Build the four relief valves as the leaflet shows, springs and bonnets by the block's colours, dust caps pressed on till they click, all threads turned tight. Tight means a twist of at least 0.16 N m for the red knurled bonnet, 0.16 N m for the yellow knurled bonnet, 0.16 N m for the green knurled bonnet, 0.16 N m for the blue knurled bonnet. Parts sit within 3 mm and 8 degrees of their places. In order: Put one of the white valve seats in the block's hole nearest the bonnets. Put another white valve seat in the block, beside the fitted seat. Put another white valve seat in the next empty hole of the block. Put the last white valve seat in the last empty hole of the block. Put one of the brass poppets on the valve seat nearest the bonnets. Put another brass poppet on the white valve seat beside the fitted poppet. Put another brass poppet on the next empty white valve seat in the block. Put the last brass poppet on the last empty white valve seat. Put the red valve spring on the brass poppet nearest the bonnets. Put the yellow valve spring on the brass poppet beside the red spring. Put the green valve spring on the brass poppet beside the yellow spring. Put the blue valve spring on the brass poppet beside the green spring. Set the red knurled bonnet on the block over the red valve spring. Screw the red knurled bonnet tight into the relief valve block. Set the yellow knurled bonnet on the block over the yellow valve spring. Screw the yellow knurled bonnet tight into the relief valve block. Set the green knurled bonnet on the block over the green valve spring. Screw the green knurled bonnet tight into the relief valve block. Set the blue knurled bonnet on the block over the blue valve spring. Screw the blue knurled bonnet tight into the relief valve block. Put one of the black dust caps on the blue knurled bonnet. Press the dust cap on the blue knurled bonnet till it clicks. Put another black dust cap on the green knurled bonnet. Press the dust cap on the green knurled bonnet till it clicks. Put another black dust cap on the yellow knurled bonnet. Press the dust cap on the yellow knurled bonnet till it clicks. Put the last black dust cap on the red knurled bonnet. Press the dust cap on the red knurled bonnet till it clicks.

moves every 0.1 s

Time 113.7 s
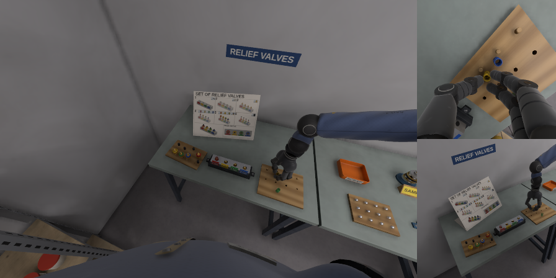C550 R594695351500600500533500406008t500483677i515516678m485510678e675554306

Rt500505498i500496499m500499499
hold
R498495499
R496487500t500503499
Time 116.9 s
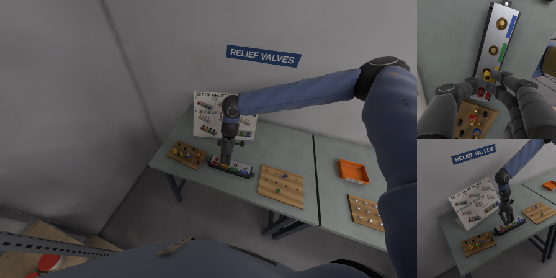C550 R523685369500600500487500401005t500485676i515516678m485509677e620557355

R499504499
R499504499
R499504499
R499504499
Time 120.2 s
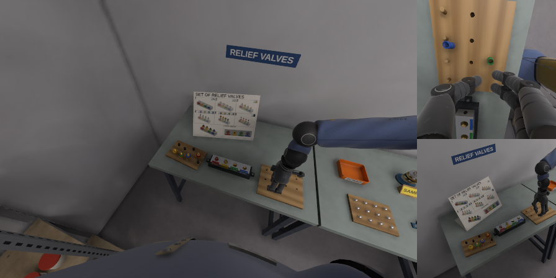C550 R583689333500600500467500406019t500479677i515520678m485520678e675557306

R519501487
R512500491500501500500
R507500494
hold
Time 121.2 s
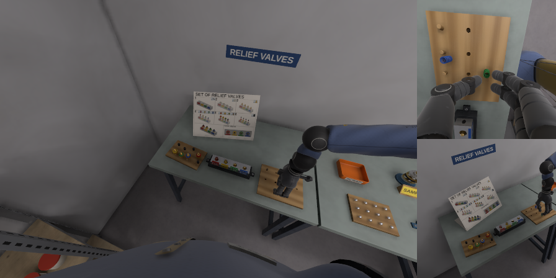C550 R589690330500600500466500406019t500479677i515520678m485520678e680557296

R498512500e498505502
R499513500
R499509500
hold
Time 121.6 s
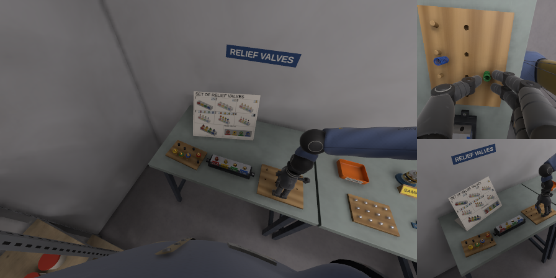C550 R589695330500600500466500406019t500479677i515520678m485520678e679559298

R499500499
R499499499
hold
Rt500505500i500495500m500496500
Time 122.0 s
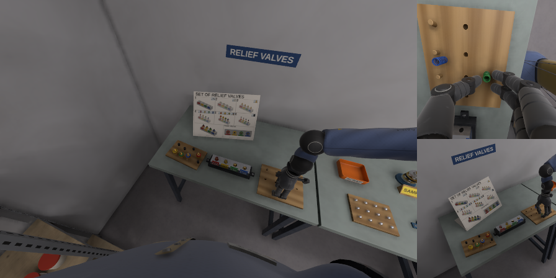C550 R589695330500600500466500406019t500479677i515520678m485520678e679560298

Ri500494500m500495500
Rt500505500i500494500m500495500
Rt500505500i500494500m500495500
Rt500501500i500499500m500495500
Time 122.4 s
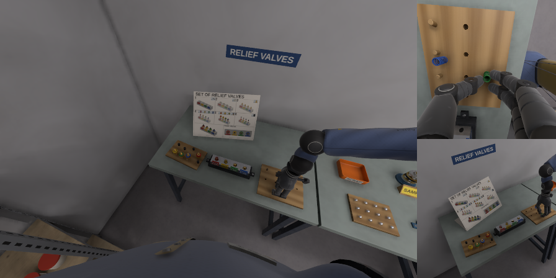C550 R589695330500600500466500406009t500484677i515516679m485514678e679560298

Ri500499499m500495500
Rt500500499m500494500
Rt500503499i500496499m500499500
Rt500505498i500495498m500499499
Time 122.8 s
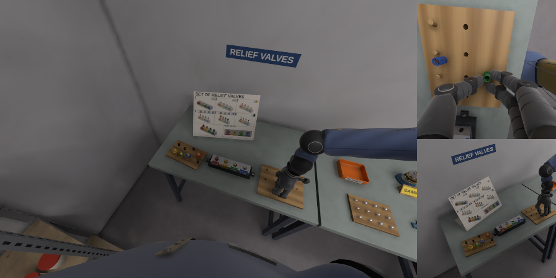C550 R589695330500600500466500406006t500483677i515516679m485509678e679560298

hold
R498497499
R496491501
R492484504i500495499
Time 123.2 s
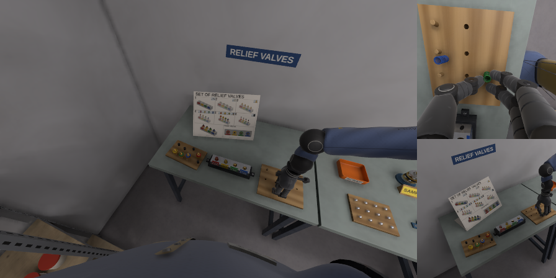C550 R588693330500600500466500406005t500484677i515516679m485509677e679559298

R478481513
R464482523e475492540
R453487531e464493553
R448490534
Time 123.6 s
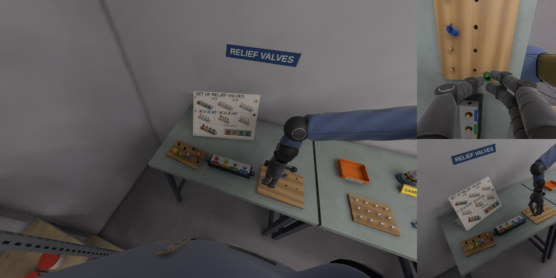C550 R572687341500600500466500406005t500484676i515516679m485509677e669556314

R446491534
R447492533
R448491533e454498543
R451492531e456497538
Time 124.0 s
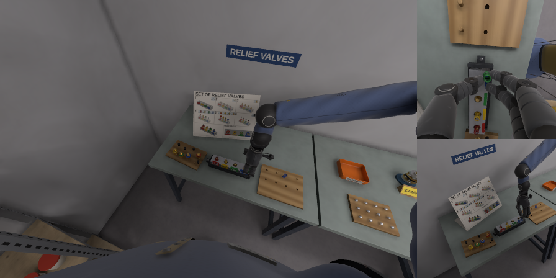C550 R550684355500600500466500406005t500484676i515516679m485509677e649555335

R457494526e462497530
R465496521e472501521
R475498515
R484501510
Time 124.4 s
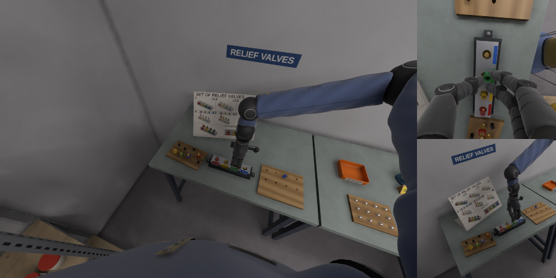C550 R538684363500600500466500406005t500484676i515516679m485509677e636555346

R490501505
R494502502
hold
hold
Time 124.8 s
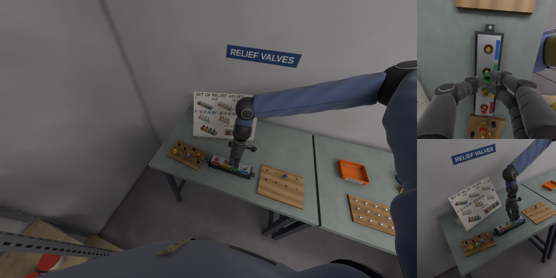C550 R536685365500600500466500406005t500484676i515516679m485509677e633556347

hold
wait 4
R499500500
R500502500
R501503500
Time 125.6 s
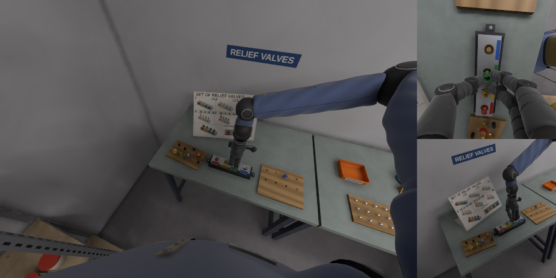C550 R536685365500600500466500406005t500484676i515516679m485509677e633557347

R501503500
R500503500
R499504500
R499504499
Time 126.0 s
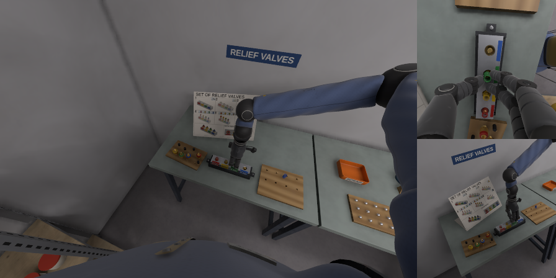C550 R536687365500600500466500406005t500484676i515516679m485509677e633558347

R499504499i500494498
hold
hold
R499499500
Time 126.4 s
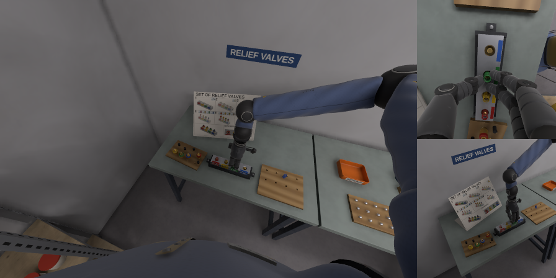C550 R536689365500600500466500406005t500484676i515516679m485509677e633559347

hold
hold
R498499499
Rt500501500i500497499
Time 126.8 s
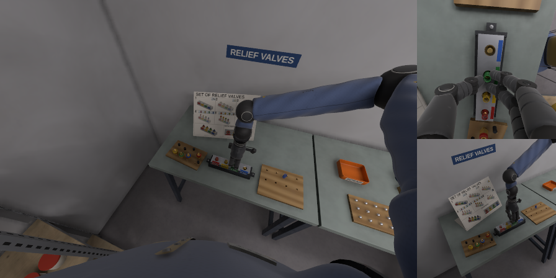C550 R536689365500600500466500406005t500484677i515516679m485509677e633559347

Rt500501500i500499500
Rt500499500i500502500m500502500
Rt500497500i500503500m500503500
Rt500496500i500504500m500505500
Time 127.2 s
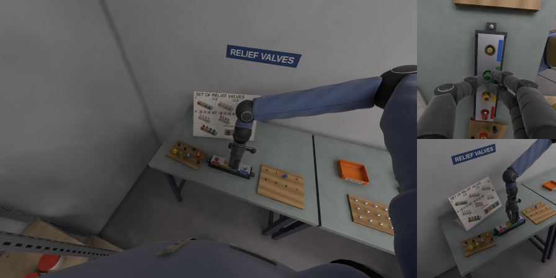C550 R536689365500600500466500406010t500482677i515518679m485511677e633559347

Rt500494499i500505499m500509500
Rt500497499i500503499
Ri500501499m500506501
Ri500499500
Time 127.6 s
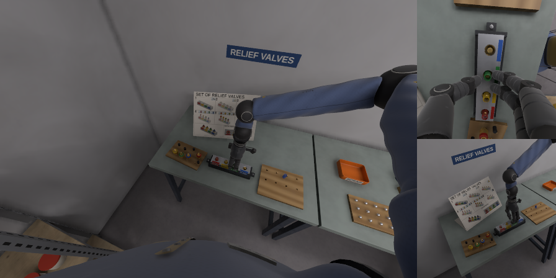C550 R536689365500600500466500406019t500478676i515521678m485519678e633559347

Rt500500501i500499500
R501495499
R503489498
R513486496
R528489492e525491482
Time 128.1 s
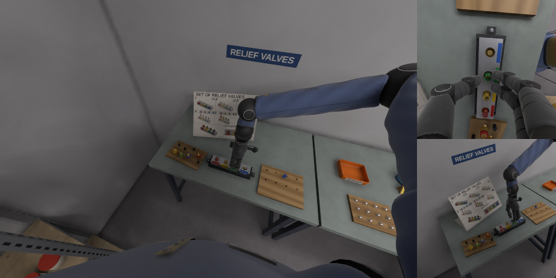C550 R539685365500600500466500406019t500478677i515521678m485520678e636557345

R542495489e538492472
R552500487e544495464
R556503486
R556505486499500499500
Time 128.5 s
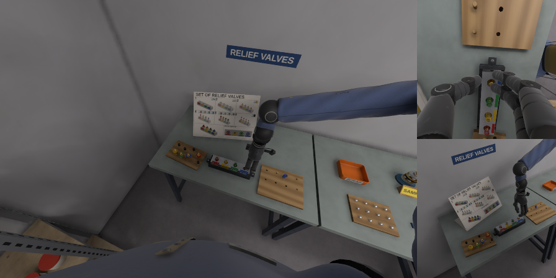C550 R560685360500600500466500406019t500478677i515521678m485520678e654554331

R555504486
R555504487
R554504487e539499452
R551503487e534498454
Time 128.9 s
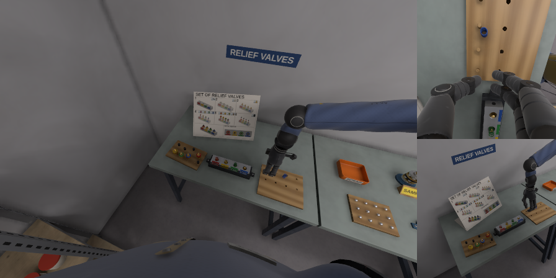C550 R584687355500600500466500406019t500478677i515521678m485520678e670554312

R544502489e527498460
R536502491e521498467
R526501494
R517500495
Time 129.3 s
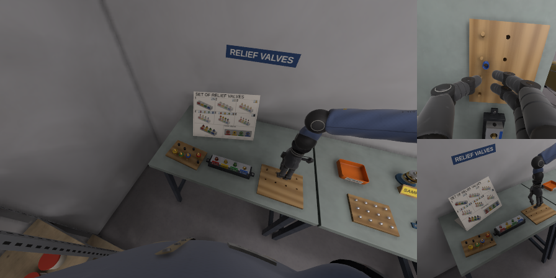C550 R600689352500600500466500406019t500478677i515521678m485520678e679553298

R510500497
R506500498
R503499498
hold
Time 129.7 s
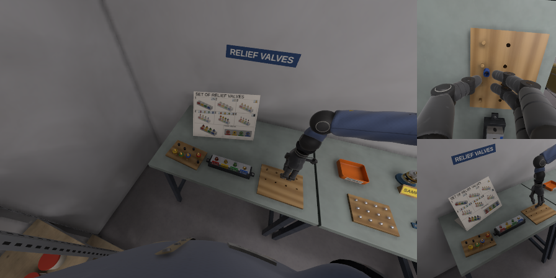C550 R604689351500600500466500406019t500478677i515521678m485520678e681553295

hold
hold
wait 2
R499506500
R499513500
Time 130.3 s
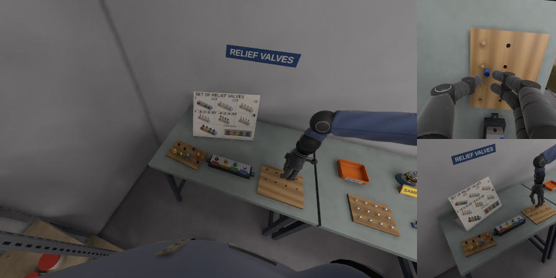C550 R604690351501600500466500406019t500478677i515521678m485520678e681554296

R499514500
R499511499
R499505499
hold
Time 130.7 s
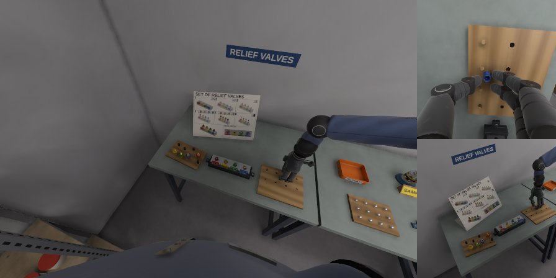C550 R604695351501600499466500406019t500478677i515521678m485520678e680557296

hold
hold
Rt500505500i500495500m500496500
Rt500506500i500494500m500495500
Rt500506500i500494500m500495500
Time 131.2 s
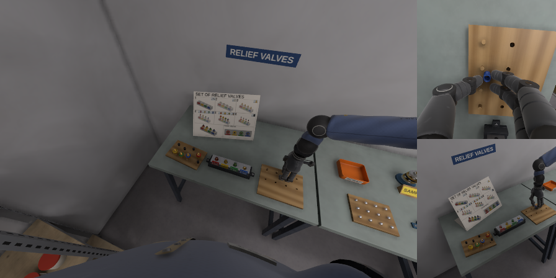C550 R604695351501600500466500406013t500482677i515517678m485517678e680557296

Rt500506500i500494500m500495500
Rt500501500i500499500m500495500
Rt500500499i500499499m500494500
Rm500494500
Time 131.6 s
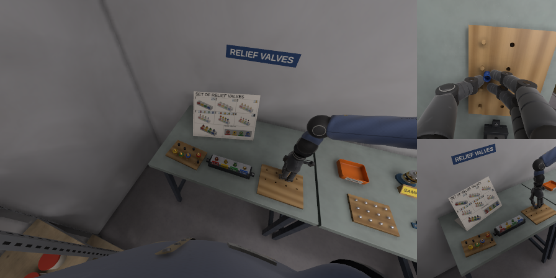C550 R604695351501600500466500406008t500483678i515516679m485511678e680557296

Rt500504498i500496498m500499499
R498498499t500506499i500495499m500500499
R495492500t500506499
R490487501
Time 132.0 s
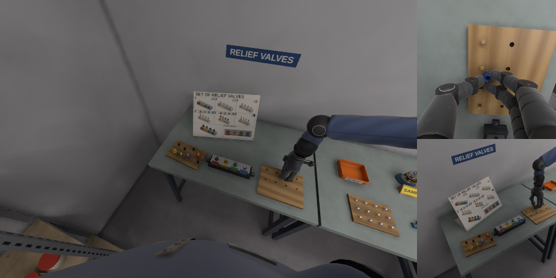C550 R603694351501600500466500406005t500485677i515517679m485509677e680556297

R477485503i500494498e494493514
R462486506t500503499e485495528
R450487509500500500500e477498538
R444488509e472500542
